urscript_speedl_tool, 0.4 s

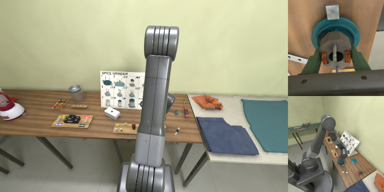R 83 681 519, -24 97 2, -4 1 -100, 54. Base. Camera 738, 0 64 76, 100 0 0

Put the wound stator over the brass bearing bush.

speedl(in_tool([0.000, 0.000, 0.009, 0.00, 0.01, 0.00]), a=5)
rq_move(108)
set_base([0.000, 0.000, 0.000])
